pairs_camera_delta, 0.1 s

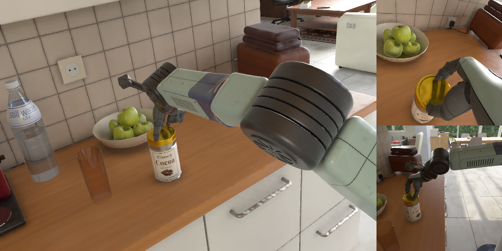R -75 12 953, -19 79 58, 24 -54 81, 55, tips 16 15 125, 23 78 126, 6 92 125, -10 43 56, -22 42 50. Camera 1434, -13 -88 -45

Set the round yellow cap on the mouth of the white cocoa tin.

position x=+1 y=+6 z=+4 rotation rx=-2.0 ry=+0.2 rz=+0.2 grip=-14 thumb thumb_x=+0 thumb_y=+13 thumb_z=-2 index index_x=+0 index_y=+0 index_z=+0 middle middle_x=+0 middle_y=-12 middle_z=-1 ring ring_x=+0 ring_y=+0 ring_z=+0 little little_x=+1 little_y=-1 little_z=+1
